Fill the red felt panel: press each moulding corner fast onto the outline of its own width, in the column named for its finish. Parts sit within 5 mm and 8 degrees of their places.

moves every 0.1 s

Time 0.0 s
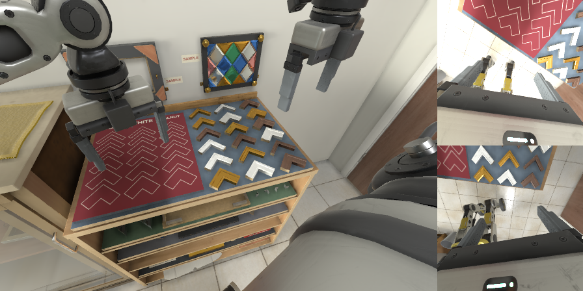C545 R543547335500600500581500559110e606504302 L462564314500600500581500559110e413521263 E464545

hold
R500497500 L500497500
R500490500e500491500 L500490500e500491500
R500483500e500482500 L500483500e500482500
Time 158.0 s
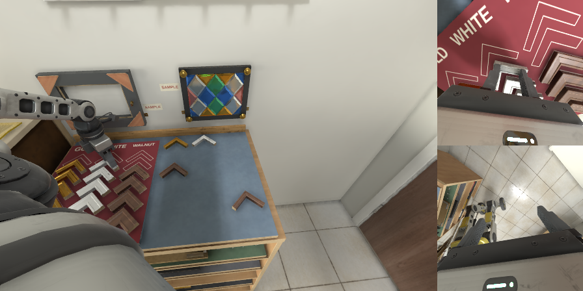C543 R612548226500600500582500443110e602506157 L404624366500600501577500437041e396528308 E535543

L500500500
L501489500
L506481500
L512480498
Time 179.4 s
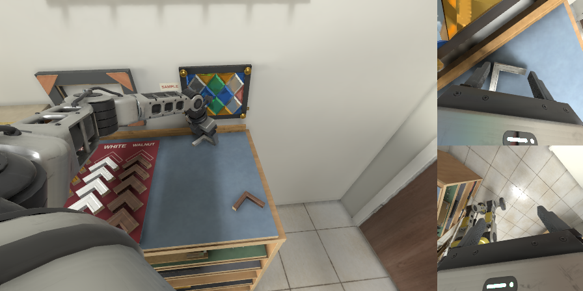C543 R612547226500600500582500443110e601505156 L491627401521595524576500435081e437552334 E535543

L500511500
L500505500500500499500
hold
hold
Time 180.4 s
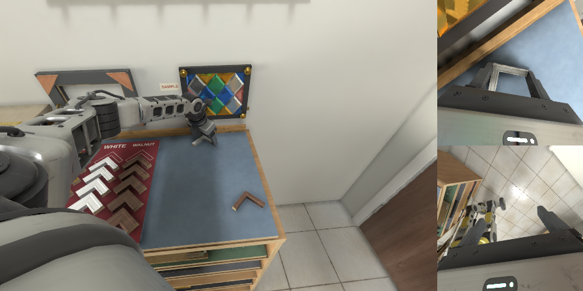C543 R612547226500600500582500443110e601505156 L491629402522594524576499435071e438554334 E535543

L496481498
L489473494
L481472489
L471478483
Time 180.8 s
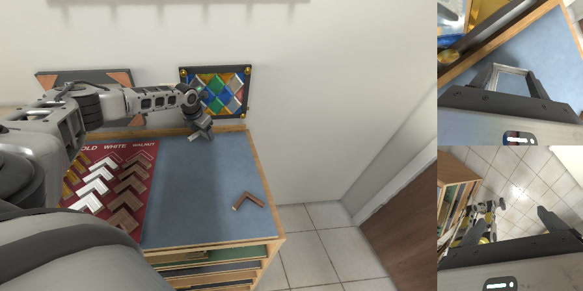C543 R612547226500600500582500443110e601505156 L486619399522594525576500435071e429548332 E535543

L462487479
L457494477
L456498477
L455501479
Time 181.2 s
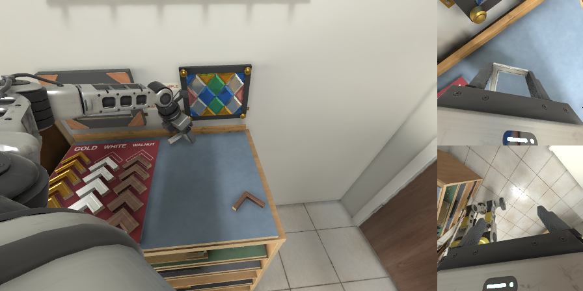C543 R612547226500600500582500443110e602505156 L468615389522594525576500435071e412541323 E535543

L454501480500499500500
L454500482
L453500484
L452500487
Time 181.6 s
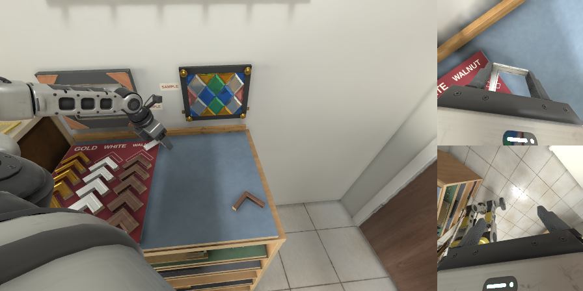C543 R612547226500600500582500443110e601505156 L448615381522594525576500435071e400532313 E535543

L452500489
L451501490499499500500
L451500493
L450500495500499501500e491492485
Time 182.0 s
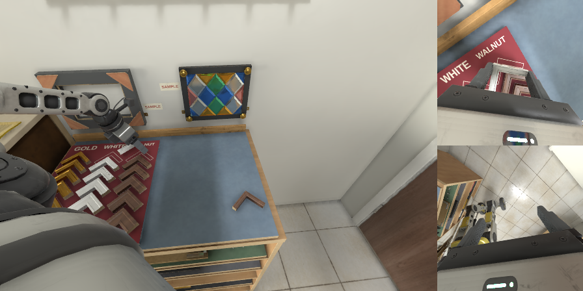C543 R612547226500600500582500443110e601505156 L427615377522594525577499436071e395525305 E535543

L451501497
L457504498
L464507498
L475510499
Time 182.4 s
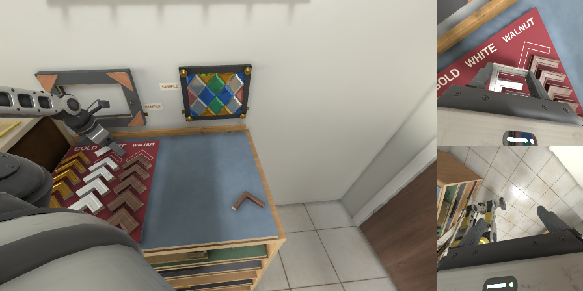C543 R612547226500600500582500443110e601505156 L407617376521595525577500437071e393524302 E535543

L484511500
L492509500
L497505500
hold
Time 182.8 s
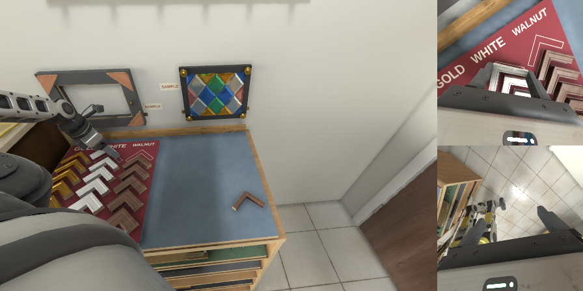C543 R612547226500600500582500443110e601505156 L403620376521595525577500436071e393526303 E535543

hold
hold
L501506500
L502512500500499499500
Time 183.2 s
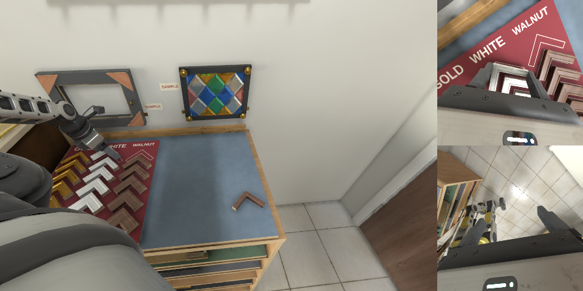C543 R612547226500600500582500443110e601505156 L403622376521595525577500437071e394526304 E535543

L501514500
L499511499500499500511
hold
L500500500
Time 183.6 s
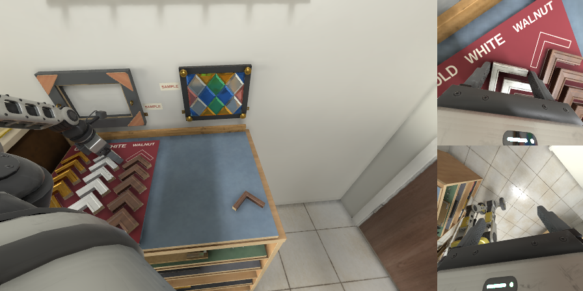C543 R612547226500600500582500443110e601505156 L403626375521594525578499437082e395528306 E535543

L500492502500501500500
L501486502
L501488501
L501494500
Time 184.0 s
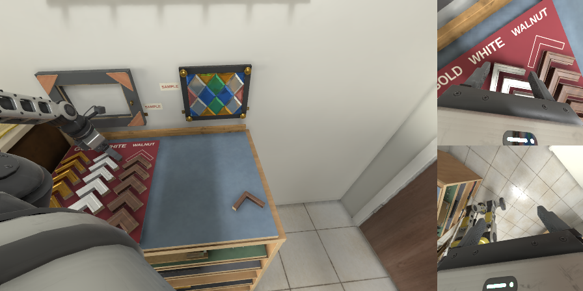C543 R612547226500600500582500443110e601505156 L404621376521594525577499437082e394526304 E535543

hold
hold
L500500501500500500460
L500500501500500500460
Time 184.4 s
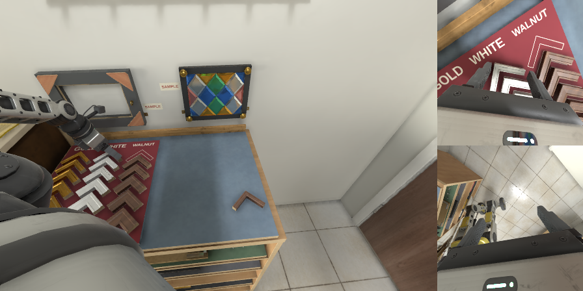C543 R612547226500600500582500443110e601505156 L404621376521594525578499437061e394526304 E535543

L500500500500500500463
hold
hold
L500504500
L500507500
